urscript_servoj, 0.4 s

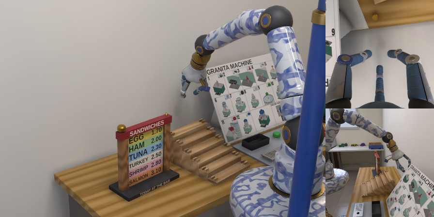R joints 24 31 23 92 -33 31 -33, 674 -101 208, 50 -15 -85, 58 79 20, 43, tips 0 -30 147, 25 15 147, -26 15 147. Torso joints 528. Base. Camera -670 1064 865, 73 -57 -38, -61 -79 1
servoj([0.4195, 0.5473, 0.3988, 1.6080, -0.5804, 0.5364, -0.5822])
rq_move(178)
set_thumb([0.000, -0.030, 0.147])
set_index([0.025, 0.015, 0.147])
set_middle([-0.026, 0.015, 0.147])
set_torso([0.528])
set_base([0.000, 0.000, 0.0000])

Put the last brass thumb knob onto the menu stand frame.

servoj([0.4891, 0.7757, 0.6354, 1.2642, -0.6399, 1.0188, -1.5133])
rq_move(177)
set_index([0.026, 0.015, 0.147])
